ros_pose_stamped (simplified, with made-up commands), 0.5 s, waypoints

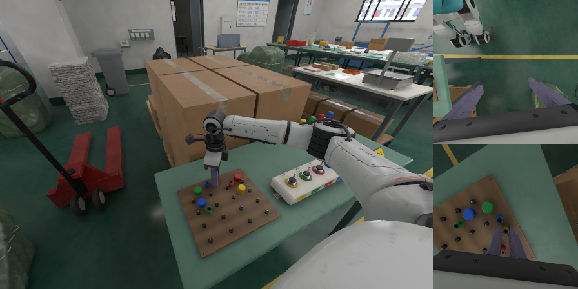R 514 -305 22, 1 0 -100, 70 -71 0, 17. L 417 342 281, 0 0 -100, 0 100 0, 128. Base. Camera 142 -50 528, 66 -46 -59, -58 -82 0
right_pose: {position: {x: 0.5135, y: -0.3055, z: 0.0223}, orientation: {x: 0.926, y: 0.379, z: 0.002, w: 0.002}}
right_gripper: {position: 0.0168}
left_pose: {position: {x: 0.4174, y: 0.3416, z: 0.2807}, orientation: {x: 0.000, y: 1.000, z: 0.000, w: 0.000}}
left_gripper: {position: 0.1280}
base: {forward: 0.0000, left: 0.0000, turn_left: 0.000}

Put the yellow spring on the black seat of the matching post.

right_pose: {position: {x: 0.5108, y: -0.3079, z: 0.0549}, orientation: {x: 0.926, y: 0.378, z: 0.002, w: 0.002}}
right_gripper: {position: 0.0108}
left_pose: {position: {x: 0.4172, y: 0.3419, z: 0.2805}, orientation: {x: 0.000, y: 1.000, z: 0.000, w: 0.000}}
